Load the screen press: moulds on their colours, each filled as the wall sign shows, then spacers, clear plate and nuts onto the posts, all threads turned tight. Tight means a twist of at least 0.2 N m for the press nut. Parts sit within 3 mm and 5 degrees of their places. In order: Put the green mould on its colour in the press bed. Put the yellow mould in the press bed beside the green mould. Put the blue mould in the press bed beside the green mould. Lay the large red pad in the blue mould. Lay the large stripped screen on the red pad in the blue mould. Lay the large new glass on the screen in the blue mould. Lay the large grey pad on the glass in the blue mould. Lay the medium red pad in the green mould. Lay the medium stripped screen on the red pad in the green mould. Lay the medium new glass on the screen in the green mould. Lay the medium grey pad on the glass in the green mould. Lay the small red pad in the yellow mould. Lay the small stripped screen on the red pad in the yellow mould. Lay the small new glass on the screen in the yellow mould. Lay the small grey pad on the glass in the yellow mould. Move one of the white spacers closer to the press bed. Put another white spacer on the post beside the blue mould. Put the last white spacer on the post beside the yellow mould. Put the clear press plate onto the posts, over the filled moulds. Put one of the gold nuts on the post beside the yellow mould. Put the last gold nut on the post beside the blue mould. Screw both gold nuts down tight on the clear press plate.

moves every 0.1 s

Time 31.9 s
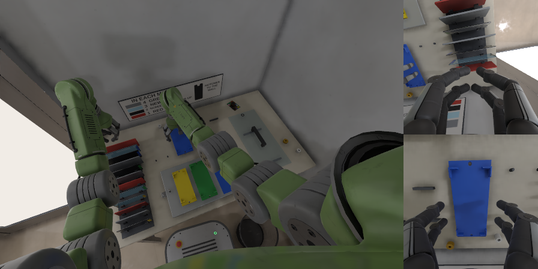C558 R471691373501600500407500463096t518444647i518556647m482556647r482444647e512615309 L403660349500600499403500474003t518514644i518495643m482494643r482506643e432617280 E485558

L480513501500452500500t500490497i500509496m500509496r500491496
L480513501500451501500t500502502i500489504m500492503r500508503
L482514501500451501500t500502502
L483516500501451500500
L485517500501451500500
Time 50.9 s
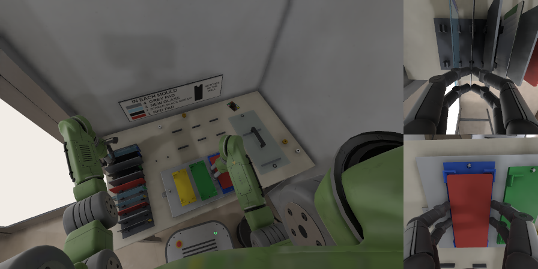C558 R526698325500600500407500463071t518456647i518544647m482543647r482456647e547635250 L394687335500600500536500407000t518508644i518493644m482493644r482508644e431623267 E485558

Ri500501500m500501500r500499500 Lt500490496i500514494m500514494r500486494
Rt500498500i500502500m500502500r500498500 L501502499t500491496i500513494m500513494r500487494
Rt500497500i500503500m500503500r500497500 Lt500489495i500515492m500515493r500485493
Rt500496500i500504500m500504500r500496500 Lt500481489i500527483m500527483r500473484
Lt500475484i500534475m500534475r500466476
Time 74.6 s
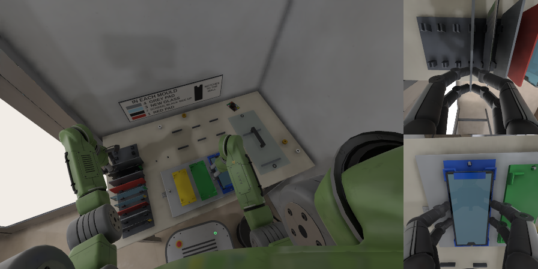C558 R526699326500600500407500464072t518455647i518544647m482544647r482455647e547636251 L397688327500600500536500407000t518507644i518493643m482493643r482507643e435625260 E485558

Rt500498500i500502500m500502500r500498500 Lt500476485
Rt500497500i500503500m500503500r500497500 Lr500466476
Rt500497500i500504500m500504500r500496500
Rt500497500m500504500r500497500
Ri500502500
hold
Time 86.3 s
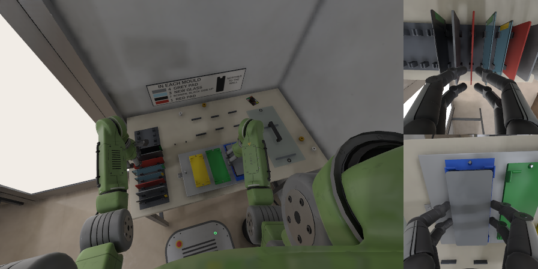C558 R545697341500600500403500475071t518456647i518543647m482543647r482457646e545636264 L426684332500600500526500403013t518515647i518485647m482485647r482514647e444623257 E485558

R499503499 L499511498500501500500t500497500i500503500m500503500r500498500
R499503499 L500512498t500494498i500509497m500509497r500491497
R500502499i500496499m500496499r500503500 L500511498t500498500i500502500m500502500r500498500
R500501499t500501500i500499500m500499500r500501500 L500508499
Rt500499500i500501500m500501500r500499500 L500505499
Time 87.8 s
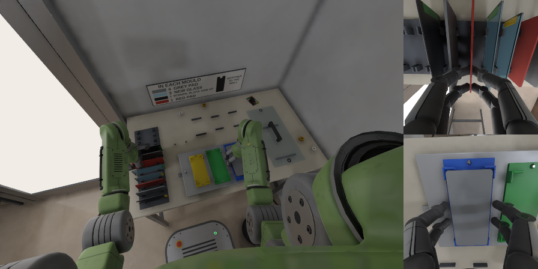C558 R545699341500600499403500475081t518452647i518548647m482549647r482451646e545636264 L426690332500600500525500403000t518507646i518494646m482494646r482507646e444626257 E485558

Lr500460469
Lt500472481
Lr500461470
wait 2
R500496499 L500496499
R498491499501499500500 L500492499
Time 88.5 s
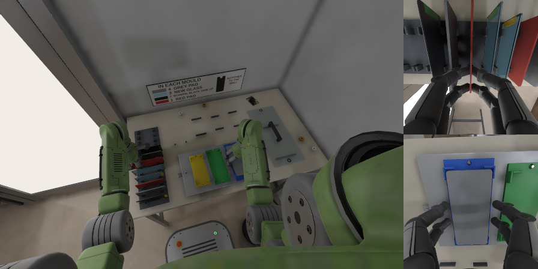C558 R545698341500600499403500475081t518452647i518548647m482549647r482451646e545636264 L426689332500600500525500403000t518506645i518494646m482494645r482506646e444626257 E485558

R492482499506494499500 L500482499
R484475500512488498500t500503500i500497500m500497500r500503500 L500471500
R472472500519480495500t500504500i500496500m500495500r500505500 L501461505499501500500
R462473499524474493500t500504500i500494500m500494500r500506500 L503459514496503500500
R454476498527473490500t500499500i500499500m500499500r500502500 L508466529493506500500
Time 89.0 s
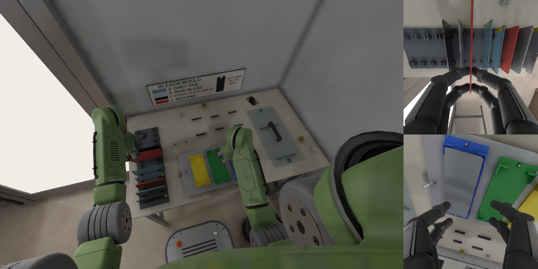C558 R532685342504595530417520449072t518455647i518544647m482544647r482456646e546635251 L426673337500600496522496403000t518506645i518494646m482494645r482506646e443620262 E485558

R450479498527473487500t500502500i500495500m500495500r500505500 L516477542491508500500
R447481498527474484500t500499500i500502500m500502500r500498500 L530487544489510500500
R446483496527475482500i500502500 L542493537489510500500
R443484492527477480500r500497500 L553495521490510499500
R442485489527479478500 L558494504491510499500
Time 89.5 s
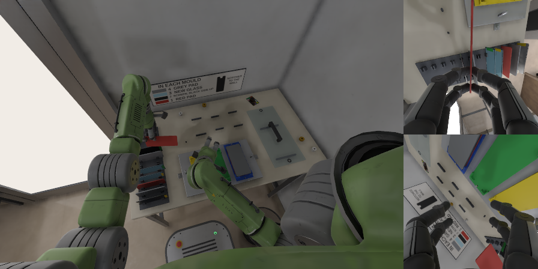C558 R503674340509567573458569441074t518454647i518545647m482545647r482455646e559636246 L446668352498597476505476403000t518506645i518494646m482494645r482506646e447605288 E485558

R443486485526481476500 L557492489491510498500
R445486484524484476500e491506515 L552491481491509498500e523484507
R457489487518489482500e477504516 L538494482493506498500e517487503
R471493491511494488500e480502510 L523496488495504498500
R486497496505498494500e489501504 L510498494
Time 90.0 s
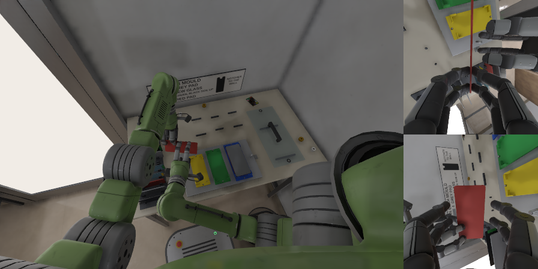C558 R481669335508537593496593463075t518454647i518545647m482545647r482455646e551639257 L467666346496593464492464407000t518506645i518494646m482494645r482506646e458599292 E485558

Re497500501
hold
L500499499
hold
hold
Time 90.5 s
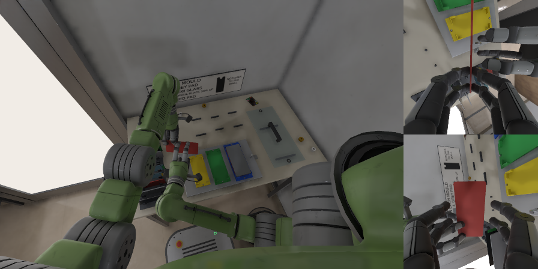C558 R481669335509536593497593464075t518454647i518545647m482545647r482455646e550639257 L467666346497593464492464407000t518506645i518494646m482494645r482506646e458599292 E485558

R500500500
R501501502500500501500
R502502506
R502502509499500501500
R501502510
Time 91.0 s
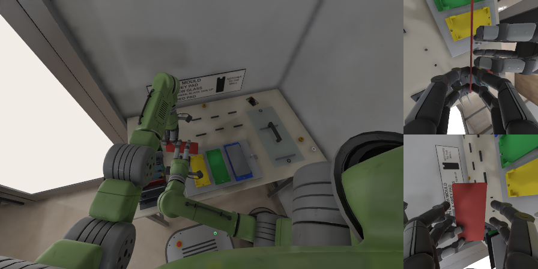C558 R482670338508537592495593463075t518454647i518545647m482545647r482455646e550639257 L467666346497593464492464407000t518506645i518494646m482494645r482506646e458599292 E485558

R501502509500500501500t500502500i500498500m500498500r500502500
R500502506t500503500i500495500m500495500r500505500
R500502503t500501500i500499500m500498500r500501500
Rt500503500i500496500m500496500r500504500
Rt500500499i500501500m500501500r500499500
Rt500502500i500497500m500497500r500503500
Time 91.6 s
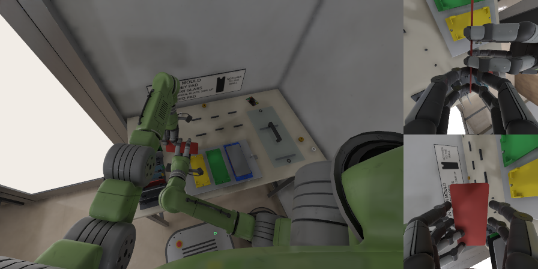C558 R482671341508537592495593463068t518457647i518542647m482542647r482458647e549640257 L467666346497593464492464407000t518506645i518494646m482494645r482506646e458599292 E485558

Rt500505500i500495500m500495500r500505500
hold
Rt500505500i500496500m500496500r500500501
Rt500503499i500495499m500495499r500505499
Ri500494499m500494499r500506499
hold
Ri500496500m500495500
R500499499
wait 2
Lt500485493i500523488m500522488r500478488
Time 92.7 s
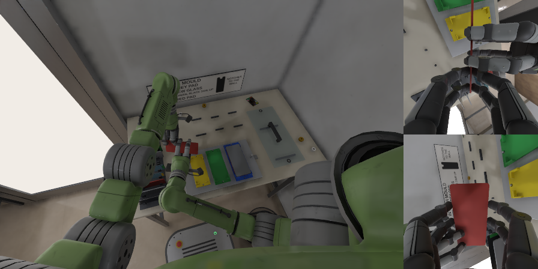C558 R482671341508537592495593463063t518460646i518539647m482539647r482460646e549640257 L467666346497593464492464407000t518506645i518494646m482494645r482506646e458599292 E485558

Lt500499500i500501500m500501500r500499500
Lt500501500i500499500m500499500r500501500
Lt500501499i500499499r500501499
Lt500501499i500499499m500499499r500501499
hold
L500497499t500504500i500495500m500495500r500504500
L500493501t500505500m500495500r500505500
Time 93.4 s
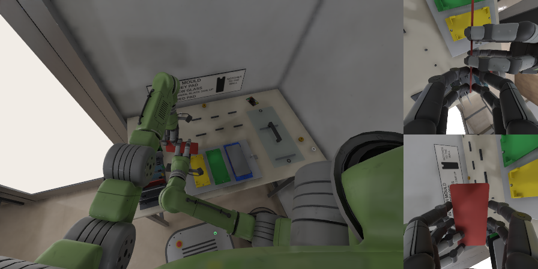C558 R482671341508537592495593463063t518460646i518539647m482539647r482460646e549640257 L467665346497593464492464407004t518510645i518490646m482490646r482510646e458599292 E485558

R502500499499500502500 L498487504t500504501i500496501m500495501r500505501e499496504
R506502500496501504500 L493483506502498501500t500502501i500497501e497496504
R514504500491505509500 L481487505504496501500t500501501
R523507501485509516500 L465498502507494501500t500501500
R529511500480512521500 L452510498509492502500e478519481
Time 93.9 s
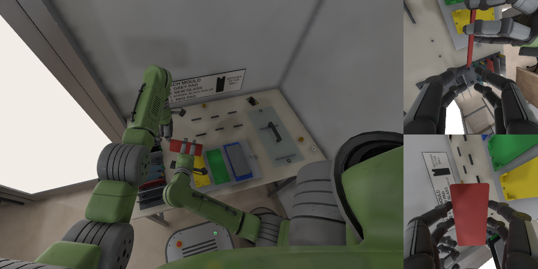C558 R487674341508550586480585452063t518460646i518539647m482539647r482461646e552639255 L459660349497595470497470405013t518514647i518485647m482485646r482515647e454599291 E485558

R532512498478515522500 L446516497511490502500e477524478
R532512495477518521500 L444521497512489501500e477526477
R532512494476519520500e498494489 L445525497512489501500e478531478
R531511493476521518500 L450529497511489501500e482530479
R531513492476523516500e493497498 L457534497511490501500e485531480
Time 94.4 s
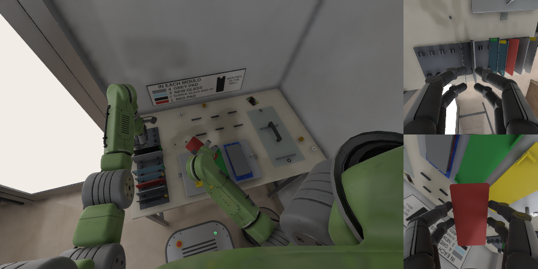C558 R505681339505583555435544438063t518460646i518539647m482539647r482460646e554636249 L431671349500599489517489402014t518515646i518485647m482485646r482515647e443613279 E485558

R529513490476523514500e485496504 L468533497509492501500
R527513489475524511500e484496511 L481525498507494500500
R524513490476525509500 L492515499505496500500
R521515491477524506500 L498507499
R515516493481519504500
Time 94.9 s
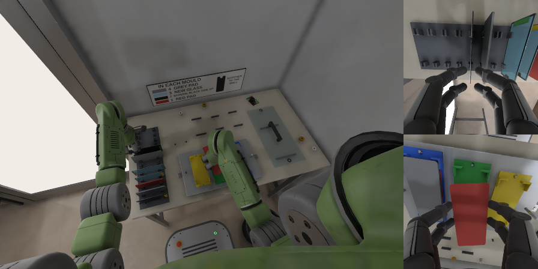C558 R518688333501599512407506464063t518460646i518539647m482539647r482460646e547634254 L421683348500600500526500404014t518515646i518485647m482485646r482515647e440621273 E485558

R509518495487512502500
R505517496494507500500
R502513497498503500500
R500507498
hold
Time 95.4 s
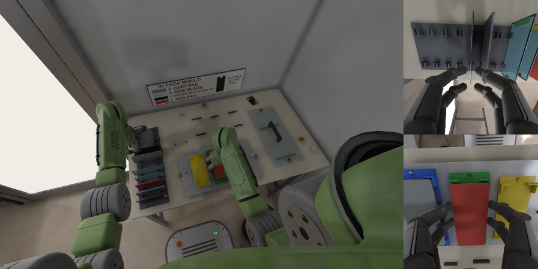C558 R520696331500600500403499475063t518460646i518539647m482539647r482460646e545635258 L421683348500600500526500404014t518515646i518485647m482485646r482515647e440621273 E485558

R500500500
hold
hold
hold
hold
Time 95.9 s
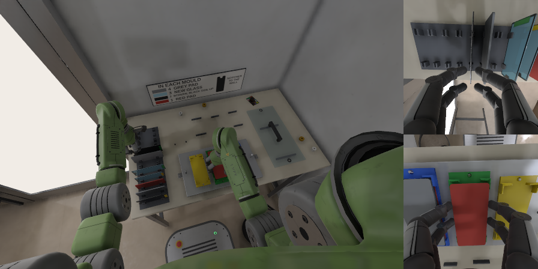C558 R520696331500600500403500475063t518460646i518539647m482539647r482460646e545636258 L421683348500600500526500404014t518515646i518485647m482485646r482515647e440621273 E485558

R500500498 L500501499
R500501498 L500504499
R501503498500500501500 L500508500500501500500
R501505499 L500512500t500498500i500503500m500502500r500497500
R500505499 L500512500t500496499i500506498m500506498r500494498
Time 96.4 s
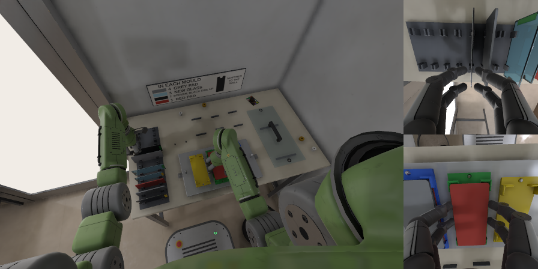C558 R521698331499600500403499475063t518460646i518539647m482539647r482460646e545636257 L421687349500600500525500403011t518514646i518486647m482486646r482513647e440622274 E485558

R500503499t500502500m500496499r500504500 L500511499t500487494i500520491m500520491r500480491
Rt500501500i500499500m500499500r500501500 L500507499t500498500i500504499m500504499r500496499
Rt500499500i500501500m500501500r500499500 L500505499t500492497i500512495m500512495r500487495
Rt500499500i500502500m500501500r500499500 Lt500492496i500513494m500513494r500485493
Rt500498500i500502500m500502500r500498500 Lt500493497i500511495m500511495r500487494
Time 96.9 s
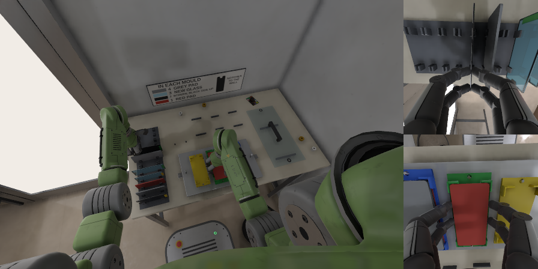C558 R520699331499600500403499475065t518459646i518540647m482540647r482459646e545636258 L421689349500600500526500403000t518508644i518494644m482494644r482507644e439623274 E485558

Rt500497500i500503500m500503500r500497500 Lt500497498i500506497m500506497r500492496
Rt500496500i500504500m500504500r500496500 Lt500489495i500517491m500516491r500481490
Lt500480488i500529481m500529481r500468479
Rt500499500 Lt500476485i500534476m500533476r500464474
Lr500464474
Ri500501500m500501500
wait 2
R500496500 L500499498
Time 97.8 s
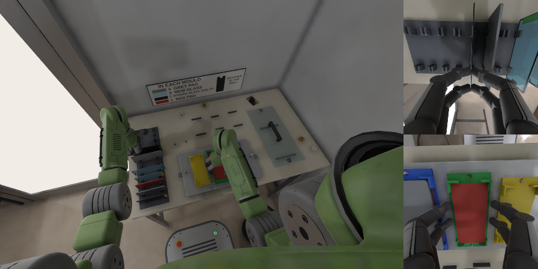C558 R520699331499600500403499475073t518455646i518545647m482545647r482455646e545636258 L421689349500600500526500403000t518507644i518495643m482495643r482506644e439623274 E485558

R499491500501499500500 L500495498
R496484501506494499500 L500485499
R492479501512488497500t500499500m500501500r500499500 L501474499
R487476503519480495500 L503464500499501500500
R482477504524475493500 L507459502497503500500
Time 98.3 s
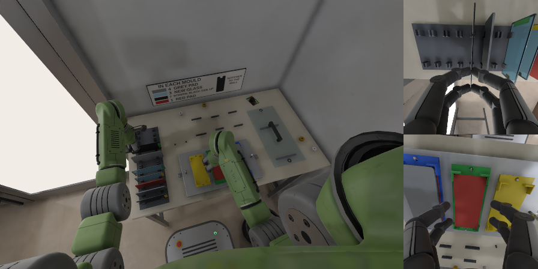C558 R517690333501599516409508459074t518455646i518545647m482545647r482455646e548635252 L422680349500600500525500403000t518507644i518495643m482494643r482506644e440620274 E485558

R477477505527473489500 L519462507494505500500
R473477505528473487500 L532471511491508500500
R469479504527474484500 L544482512489510500500
R466480503527476482500 L552491508488510500500
R463481500526478479500 L555495500488510499500
